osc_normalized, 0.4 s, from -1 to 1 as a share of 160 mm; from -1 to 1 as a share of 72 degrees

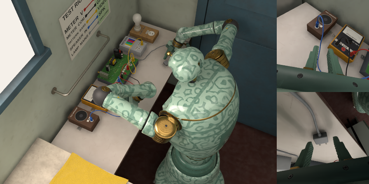R 442 -350 33, 16 49 -85, -95 30 0, 49. L 433 154 158, 61 48 -63, 62 -79 1, 22. Base. Camera -267 835 1684, 36 -44 -82, -80 -60 -3

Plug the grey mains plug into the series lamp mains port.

[0.015, 0.020, -0.093, 0.165, -0.053, -0.008, 0.11, 0.000, 0.000, 0.000, 0.000, 0.000, 0.000, 0.60, 0.000, 0.000, 0.000]
